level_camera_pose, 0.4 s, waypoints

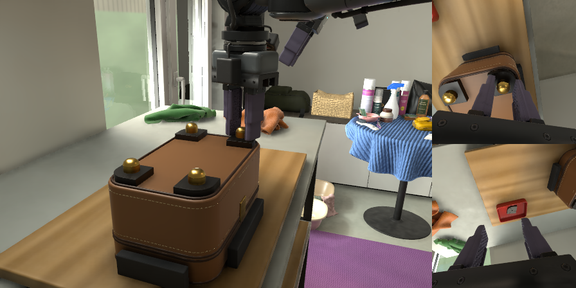R 156 71 776, -47 88 5, -31 -11 -94, 56. L 44 161 543, 1 100 0, 71 0 -71, 31. Base. Camera 319, 0 33 95, 100 0 0
R539518444453588505469489406056 L511540386501600500571500429031 B500500500

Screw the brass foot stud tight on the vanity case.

L511540386500600500594500466013
